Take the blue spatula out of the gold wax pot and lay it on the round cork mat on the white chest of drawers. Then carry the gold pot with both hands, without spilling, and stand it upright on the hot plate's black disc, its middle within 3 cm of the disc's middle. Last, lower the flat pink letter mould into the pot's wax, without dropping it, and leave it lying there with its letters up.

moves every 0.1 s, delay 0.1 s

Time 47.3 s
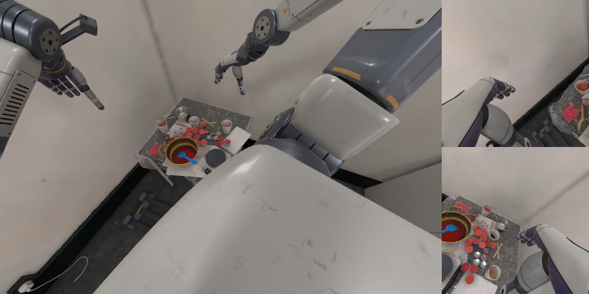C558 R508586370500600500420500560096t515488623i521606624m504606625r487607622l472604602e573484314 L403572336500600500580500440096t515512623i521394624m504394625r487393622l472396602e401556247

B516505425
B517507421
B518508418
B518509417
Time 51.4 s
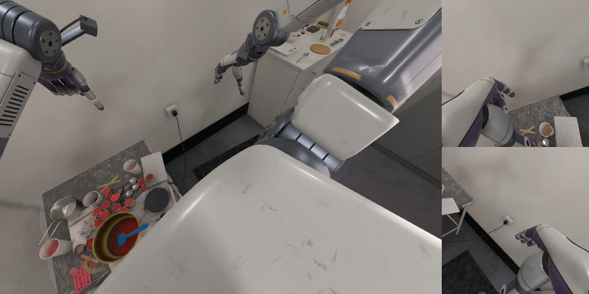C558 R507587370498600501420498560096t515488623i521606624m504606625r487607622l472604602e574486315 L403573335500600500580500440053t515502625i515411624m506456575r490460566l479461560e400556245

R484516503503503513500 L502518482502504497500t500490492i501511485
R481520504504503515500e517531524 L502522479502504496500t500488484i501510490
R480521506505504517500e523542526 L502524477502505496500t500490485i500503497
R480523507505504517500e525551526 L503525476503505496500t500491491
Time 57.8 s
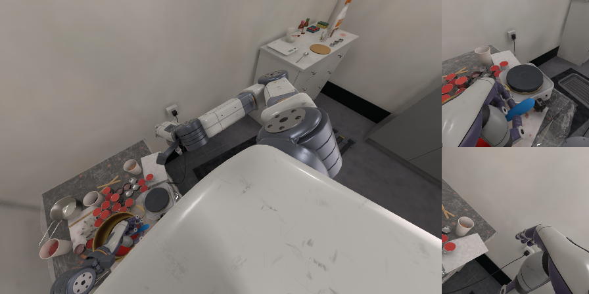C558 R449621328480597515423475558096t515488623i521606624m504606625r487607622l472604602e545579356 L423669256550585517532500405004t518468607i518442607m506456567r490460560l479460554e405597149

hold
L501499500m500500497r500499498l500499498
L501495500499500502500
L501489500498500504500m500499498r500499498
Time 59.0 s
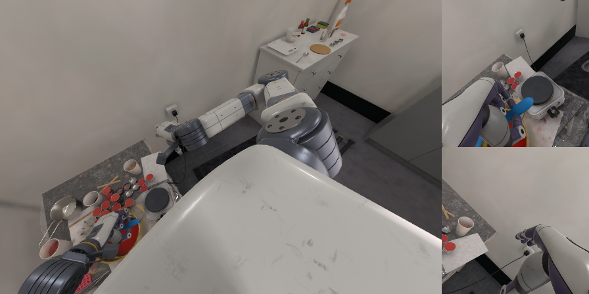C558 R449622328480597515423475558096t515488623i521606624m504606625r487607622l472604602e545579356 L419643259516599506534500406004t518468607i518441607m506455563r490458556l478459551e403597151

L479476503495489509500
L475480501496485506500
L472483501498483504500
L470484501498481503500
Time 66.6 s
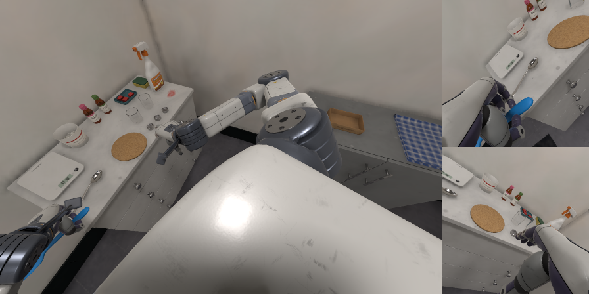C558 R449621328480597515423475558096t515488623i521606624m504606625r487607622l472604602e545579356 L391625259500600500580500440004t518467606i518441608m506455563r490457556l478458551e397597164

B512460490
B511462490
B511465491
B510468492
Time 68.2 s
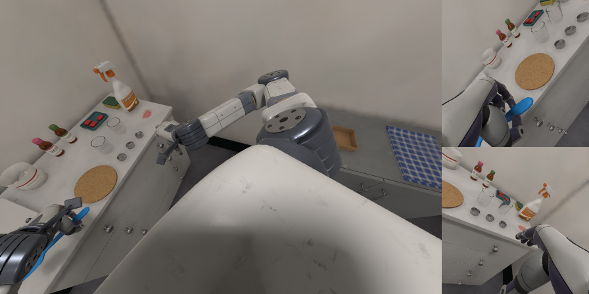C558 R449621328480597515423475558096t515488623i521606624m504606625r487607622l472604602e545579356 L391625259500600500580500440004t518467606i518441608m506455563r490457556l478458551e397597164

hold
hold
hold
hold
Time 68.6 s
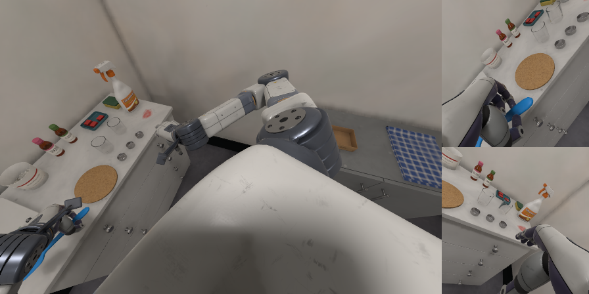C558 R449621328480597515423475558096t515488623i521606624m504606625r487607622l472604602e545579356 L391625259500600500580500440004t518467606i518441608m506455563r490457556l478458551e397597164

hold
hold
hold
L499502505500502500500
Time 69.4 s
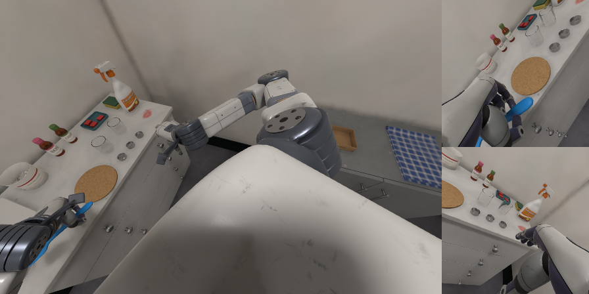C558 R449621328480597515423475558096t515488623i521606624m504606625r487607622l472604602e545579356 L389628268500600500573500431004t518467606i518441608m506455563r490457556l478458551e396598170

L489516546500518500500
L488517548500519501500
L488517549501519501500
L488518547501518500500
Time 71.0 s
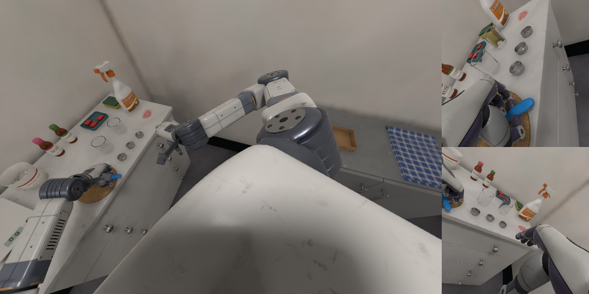C558 R449621328480597515423475558096t515488623i521606624m504606625r487607622l472604602e545579356 L380656304500600500532500405004t518467606i518441608m506455563r490457556l478458551e398602199

Lt500494497i501506498
Lt501500500i500501500
R500499500 Lt500502501i500498500
Lt500504500i500497499
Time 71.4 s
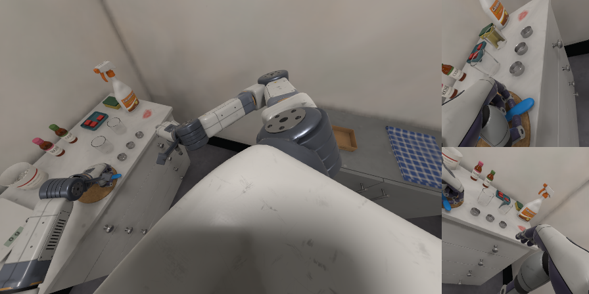C558 R449621328480597515423475558096t515488623i521606624m504606625r487607622l472604602e545579356 L380656304500600500532500405006t518468607i518439609m506455563r490457556l478458551e398602199

Lt499510499i499490499m500501503r500501502l500501501
Lt499509499i499489499m500500506r500500504l501503503
Lt499505500i499493499m500500506r500501504l500501504
Li500499500m500500506r501503504l501501503
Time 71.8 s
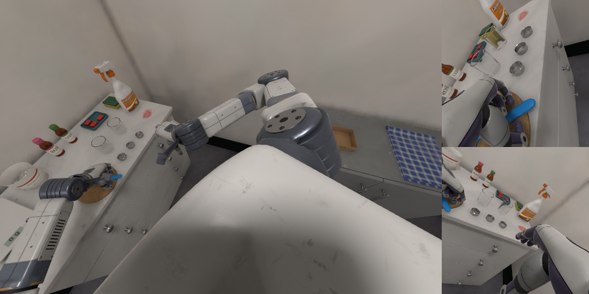C558 R449621328480597515423475558096t515488623i521606624m504606625r487607622l472604602e545579356 L380656304500600500532500405020t517478606i517428607m506456568r490458560l478460553e398602199

Li500501500m500501505r501503504l501501505
Lm500501504r500502504
L500499500r500500502l500500504
R500499500 Lr500500502
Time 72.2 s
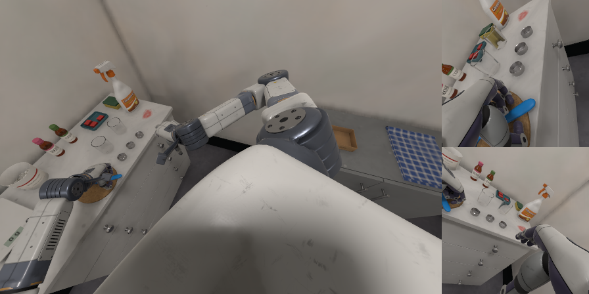C558 R449621328480597515423475558096t515488623i521606624m504606625r487607622l472604602e545579356 L380656304500600500532500405019t517477606i517429608m506457574r490461564l479461558e398602199

R500500499 L500497500r500499501l500500501
R500500498 L500494500r500499501
R498502496 L500487499r500499501
R497504493 L500478498
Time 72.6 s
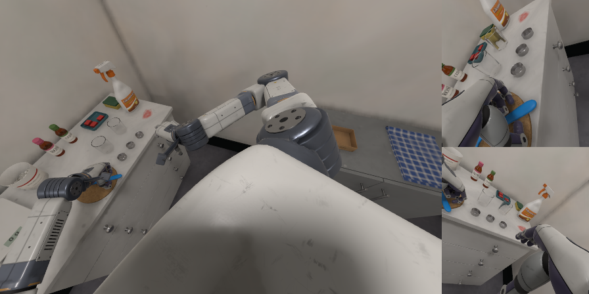C558 R448621327480597515423475558096t515488623i521606624m504606625r487607622l472604602e544579356 L380653304500600500532500405019t517477606i517429608m506457574r490460566l479461560e397602199

R495506489499500500500 L502474494500498499500t499510504i498489506
R492508484498499500500 L505475486501495498500t499514513i498480517
R490511479496498499500 L510481474502491497500t499523517i499469515
R488513474493498499500 L514489462503488496500t499525511
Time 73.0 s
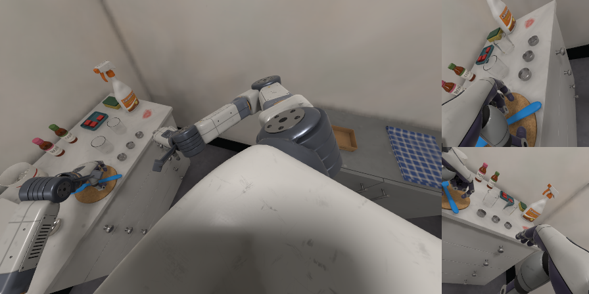C558 R445625321481597512422478558096t515488623i521606624m504606625r487607622l472604602e539585354 L382643298502600502538501408046t516492620i514406624m506457574r490459566l479461559e395600192

R486515470492498499500 L517495453503485495500t502519504
R485516469492497498500e476516493 L519499449504484494500t500509499i500497499
R485516469491497498500 L520500447504483494500t499504499
R484516470491497499500 L520501447504482494500e515499446
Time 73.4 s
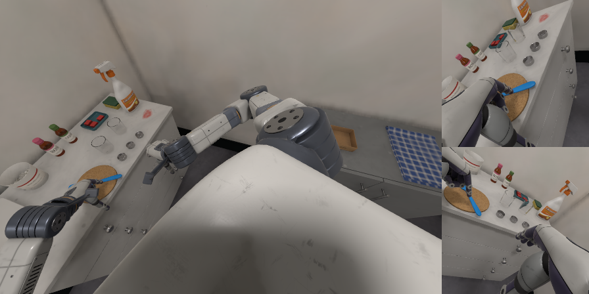C558 R439631308483599499419487557096t515488623i521606624m504606625r487607622l472604602e529592351 L390642277508599509559503419070t516511623i515395624m506457574r490459566l479461559e400603170

R485516469491497499500 L520500448504483495500
R485517468491497499500 L520500447503483494500
R486516470491497499500 L519500449503484494500
R487514474492497499500 L517501455503485495500
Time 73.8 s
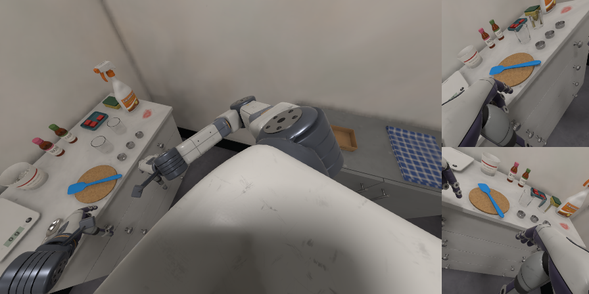C558 R433638294485598485417495555096t515488623i521606624m504606625r487607622l472604602e522599346 L398641256512598517577502436072t515512623i515394623m506457574r490459566l479461559e408599148

R490511480494498499500e487507492 L514501465502488496500
R493507487496499499500 L509501477501492497500
R496504493 L505501488501496499500
R498502497499500500500 L502501496
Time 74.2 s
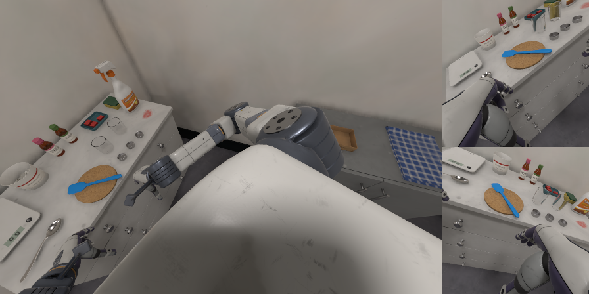C558 R430642288487597479415500553096t515488623i521606624m504606625r487607622l472604602e518602343 L403642245514597522585500447072t515512623i515394623m506457574r490459566l479461559e412595138

L500500499
hold
hold
hold
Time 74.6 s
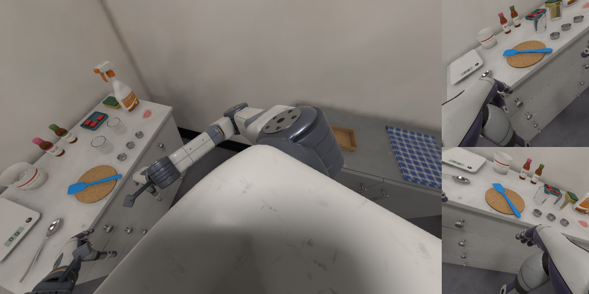C558 R430642288486597479415500553096t515488623i521606624m504606625r487607622l472604602e518602343 L403642245514597522585500447072t515512623i515394623m506457574r490459566l479461559e412594137

hold
hold
hold
hold
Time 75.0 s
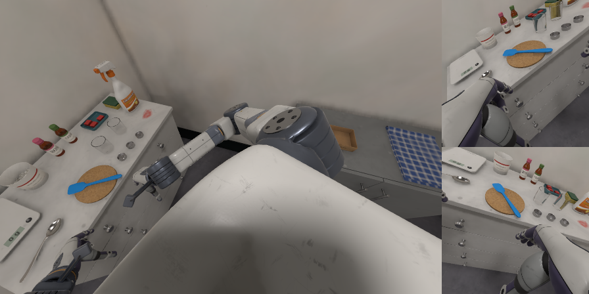C558 R430642288486597479415500553096t515488623i521606624m504606625r487607622l472604602e518602343 L403642245514597522585500447072t515512623i515394623m506457574r490459566l479461559e412594137

hold
hold
hold
hold
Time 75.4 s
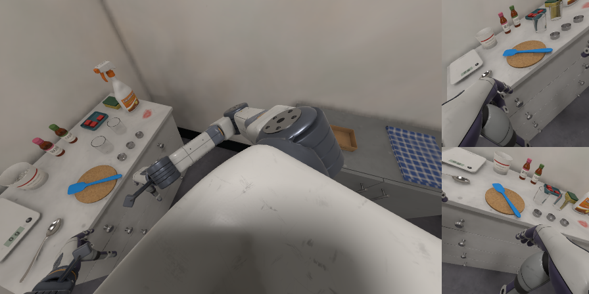C558 R430642288486597479415500553096t515488623i521606624m504606625r487607622l472604602e518602343 L403642245514597522585500447072t515512623i515394623m506457574r490459566l479461559e412594137

hold
hold
hold
hold
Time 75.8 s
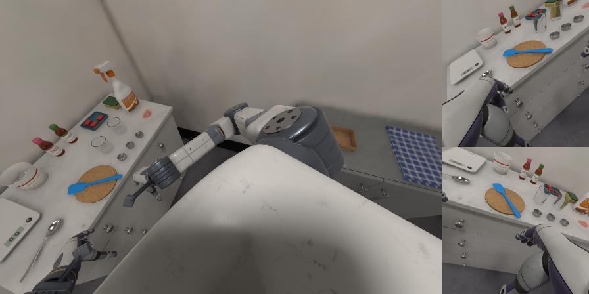C558 R430642288486597479415500553096t515488623i521606624m504606625r487607622l472604602e518602343 L403642245514597522585500447072t515512623i515394623m506457574r490459566l479461559e412594137

hold
hold
hold
hold
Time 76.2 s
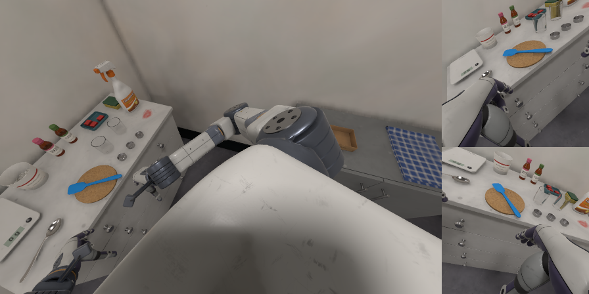C558 R430642288486597479415500553096t515488623i521606624m504606625r487607622l472604602e518602343 L403642245514597522585500447072t515512623i515394623m506457574r490459566l479461559e412594137

hold
hold
hold
hold
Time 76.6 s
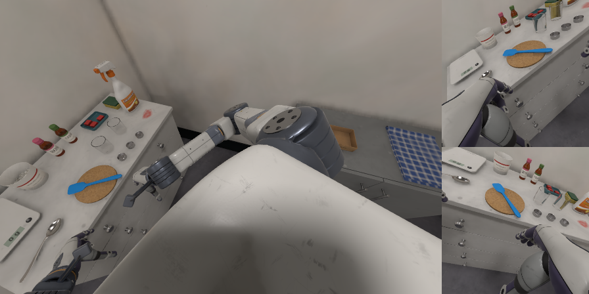C558 R430642288486597479415500553096t515488623i521606624m504606625r487607622l472604602e518602343 L403642245514597522585500447072t515512623i515394623m506457574r490459566l479461559e412594137

Ri498500500m500487500r500495501
Ri496500500m500461491r500472499l501485506
Ri495500500m501444468r501440477l505454502
Rm502455454r502442452l507437477
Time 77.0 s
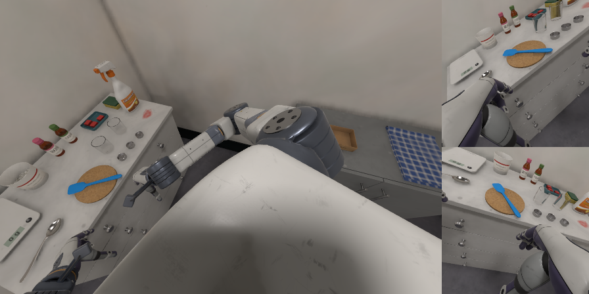C558 R430642288486597479416500553082t515488623i517606624m504565614r485572618l473584609e518602343 L403642245514597522585500447072t515512623i515394623m506457574r490459566l479461559e412594137

Ri498500500m502478461r505468448l506454454
Rm501495480r502494469l504483458
Rr500500490l501500481
Rr500500498l500502495
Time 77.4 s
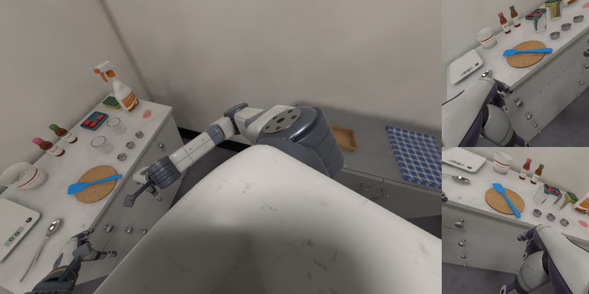C558 R430642288486597479416500553072t515488623i515605624m506544575r490540568l478538562e518602343 L403642245514597522585500447072t515512623i515394623m506457574r490459566l479461559e412594137

Rr500500499l501500498
Rr500500499
Rl500500498 B499503501
B497508502
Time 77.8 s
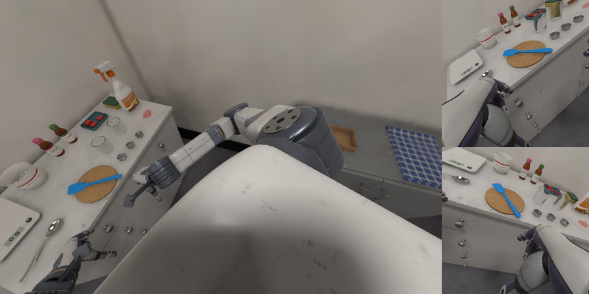C558 R430642287486597479415500553072t515488623i515606624m506544575r490540566l479539560e517602343 L403642245514597522585500447072t515512623i515394623m506457574r490459566l479461559e412594137

B495514503
B493520504
B491526506
B489531507
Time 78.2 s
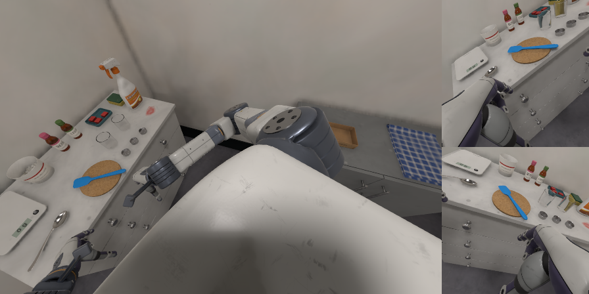C558 R430642287486597478415500553072t515488623i515606624m506544575r490540566l478539559e517602343 L403642245514597522585500447072t515512623i515394623m506457574r490459566l479461559e412594137

B488536508
B487540509
B485545511
B484550511
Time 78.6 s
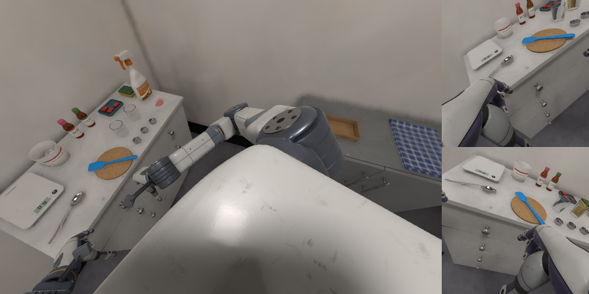C558 R430642287486597478415500553072t515488623i515606624m506544575r490540566l478539559e518602342 L403642245514597522585500447072t515512623i515394623m506457574r490459566l479461559e412594137

B483554512
B482557513
B482561514
B483565514
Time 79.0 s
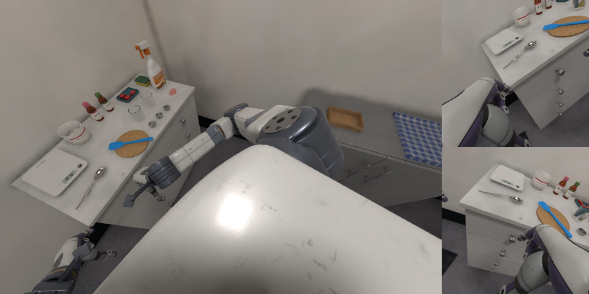C558 R430642287486597479415500553072t515488623i515606624m506544575r490540566l478539559e517602343 L403642245513597522585500447072t515512623i515394623m506457574r490459566l479461559e412594137

B483566515
R499500500 B482568515
B482570515
B483572516
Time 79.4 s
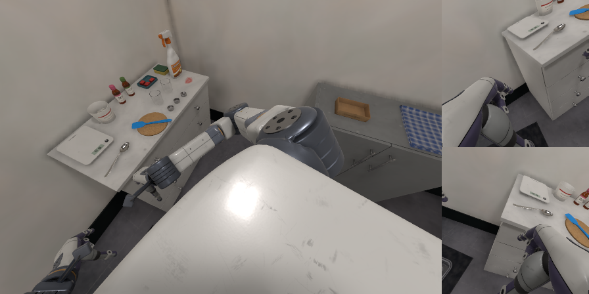C558 R430642288486597479415500553072t515488623i515606624m506544575r490540566l478539559e518602343 L403642245514597522585500447072t515512623i515394623m506457574r490459566l479461559e412594137

B484573516
B485572516
B486572516
B487572516
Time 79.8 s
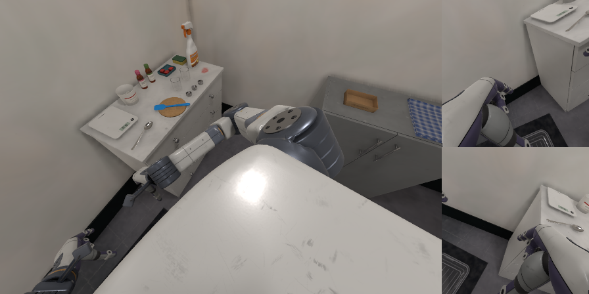C558 R430642288486597479415500553072t515488623i515606624m506544575r490540566l478539559e518602343 L403642245514597522585500447072t515512623i515394623m506457574r490459566l479461559e412594137

B488571515
B489569515
B490566514
B492563514
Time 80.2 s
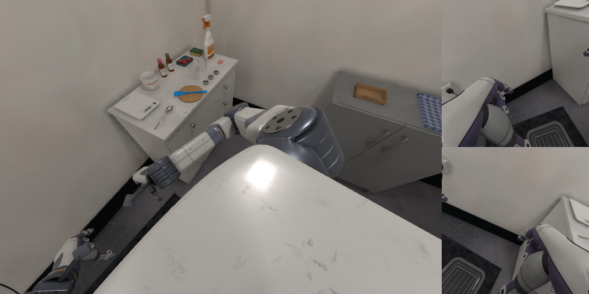C558 R430642288487597479415500553072t515488623i515606624m506544575r490540566l478539559e518602344 L403642245514597522585500447072t515512623i515394623m506457574r490459566l479461559e413594138

B493560513
B493556512
B494553511
B496548510
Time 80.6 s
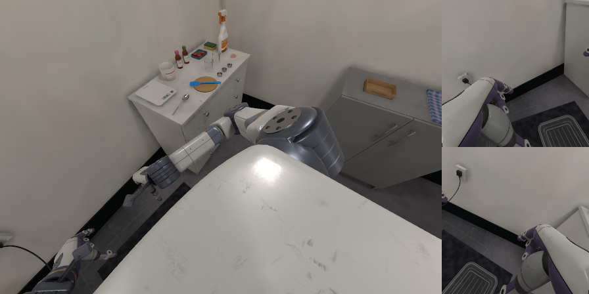C558 R430642288487597479416500553072t515488623i515606624m506544575r490540566l478539559e518602343 L403642245514597522585500447072t515512623i515394623m506457574r490459566l479461559e412594138

B497543510
B497538509
R501500501 B497532507
B498527505
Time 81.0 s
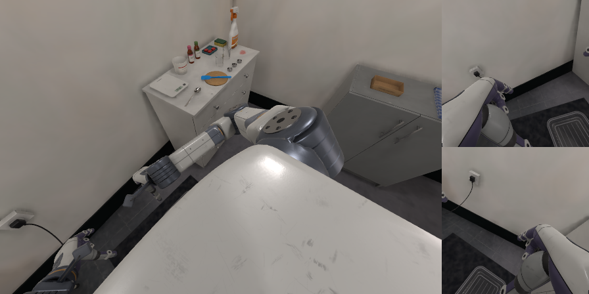C558 R430642288487597479415500553072t515488623i515606624m506544575r490540566l478539559e518602343 L403642245514597522585500447072t515512623i515394623m506457574r490459566l479461559e413594137

B499521504
B499516504
B499510503
hold
